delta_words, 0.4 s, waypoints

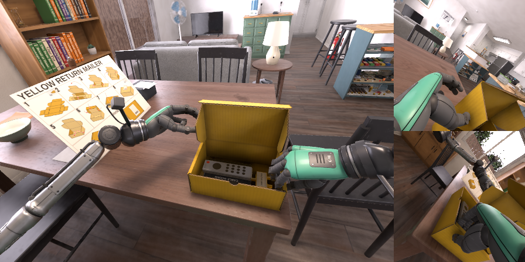R 175 370 259, -18 94 29, -94 -25 23, 3, tips 15 37 124, 22 55 126, 4 56 125, -13 57 122, -29 52 110. L -29 280 417, 96 24 -13, -16 11 -98, 47, tips 15 -17 125, 24 -78 126, 6 -79 125, -10 -40 66, -21 -39 59. Base. Head 18 22. Camera 1188, -5 60 80, 100 8 0

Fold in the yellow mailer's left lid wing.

R left 1 down 15 away 1 tipnear 2 close 3t505536480i497477489m501491495r501495498l501499499 L right 30 down 1 near 1 tipnear 1 cw 17 tipleft 2 close 8t501492499i500504500m500503500r500500498l500499499
